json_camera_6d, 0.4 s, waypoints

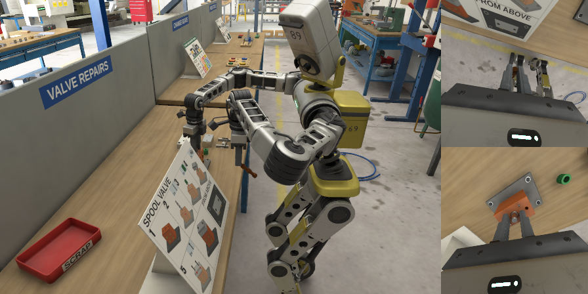R -104 6 1305, 1 87 49, 45 -44 78, 22. L 59 45 1007, 0 88 48, 10 -48 87, 11. Base. Camera 742, -1 -88 -48
{"right": {"position": [-0.104, 0.006, 1.305], "rotation": [-0.891, -0.216, 0.399, 0.454, -0.435, 0.778], "gripper": 0.022}, "left": {"position": [0.059, 0.045, 1.007], "rotation": [-0.995, -0.048, 0.083, 0.096, -0.482, 0.871], "gripper": 0.011}, "base": [0.000, 0.000, 0.000]}

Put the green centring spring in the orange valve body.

{"right": {"position": [-0.102, -0.040, 1.293], "rotation": [-0.903, -0.204, 0.379, 0.430, -0.439, 0.789], "gripper": 0.036}, "left": {"position": [0.059, 0.044, 1.006], "rotation": [-0.995, -0.047, 0.084, 0.096, -0.483, 0.871], "gripper": 0.000}, "base": [0.000, 0.000, 0.000]}
